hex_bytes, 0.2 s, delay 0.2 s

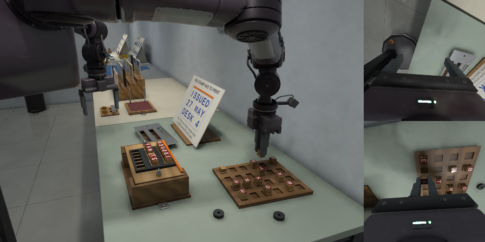R 236 376 730, 0 100 0, 27 0 -96, 17. L -309 312 959, 0 100 0, 82 0 57, 110. Base. Camera 1203, 0 36 93, 100 1 0

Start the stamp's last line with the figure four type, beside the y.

5C071F77180480651EFFF800800800800800800000800800800
